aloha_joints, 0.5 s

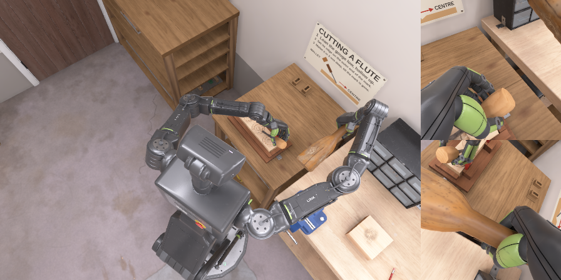R joints 98 32 -89 41 103 -93 -59, 597 -315 1094, -17 -36 -92, 30 87 -39, 0, tips 14 47 120, 21 44 123, 4 42 121, -12 47 122, -27 47 108. L joints 66 19 -73 93 65 -59 52, 471 -98 982, -33 -38 -86, -87 48 12, 32, tips 14 -20 124, 22 -68 125, 4 -67 125, -13 -64 121, -27 -65 109. Torso joints 479. Base. Camera -173 -203 2278, 33 26 -91, 59 -81 -2
[1.150, 0.325, -1.267, 1.621, 1.139, -1.031, 0.901, 0.34, 0.014, -0.020, 0.124, 0.022, -0.068, 0.125, 0.004, -0.067, 0.125, -0.013, -0.064, 0.121, -0.027, -0.065, 0.109, 1.704, 0.555, -1.545, 0.721, 1.802, -1.625, -1.031, 0.00, 0.014, 0.047, 0.120, 0.021, 0.044, 0.123, 0.004, 0.042, 0.121, -0.012, 0.047, 0.122, -0.027, 0.047, 0.108, 0.479, 0.000, 0.000, 0.000]

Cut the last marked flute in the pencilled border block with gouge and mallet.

[1.150, 0.321, -1.269, 1.623, 1.133, -1.033, 0.908, 0.18, 0.019, -0.059, 0.110, 0.021, -0.049, 0.119, 0.005, -0.057, 0.121, -0.013, -0.058, 0.120, -0.027, -0.065, 0.109, 1.706, 0.530, -1.544, 0.664, 1.811, -1.655, -1.054, 0.00, 0.027, 0.080, 0.098, 0.016, 0.011, 0.098, 0.005, 0.036, 0.117, -0.012, 0.047, 0.122, -0.027, 0.047, 0.108, 0.479, 0.000, 0.000, 0.000]
